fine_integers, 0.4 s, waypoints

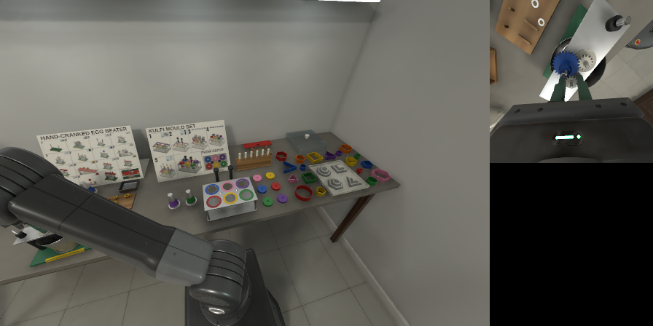R 396 601 127, 0 0 -100, -73 -68 0, 22. Base. Camera -87 -19 685, 74 -21 -65, -27 -96 0
39586,60138,12710,28755,-12589,-27,2177,0,0,0

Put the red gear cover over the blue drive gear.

39529,60176,13212,28761,-12591,-21,3677,-3,13,0
